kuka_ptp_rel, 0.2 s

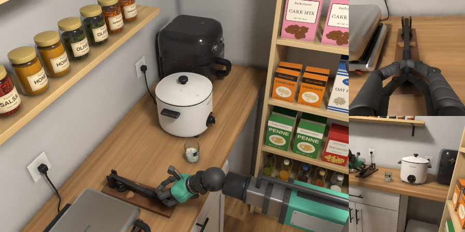R joints -92 28 34 0 -40 90, 22 729 72, -3 76 -65, 100 4 0, 0, tips 18 -8 146, 18 5 146, -18 6 146, -18 -7 146. Torso joints 815. Camera -574 309 1028, 66 38 -64, 45 -89 -7

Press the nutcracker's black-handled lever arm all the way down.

PTP_REL {A1 0.04, A2 1.6, A3 1.6, A4 0.10, A5 -0.95, A6 -0.05}
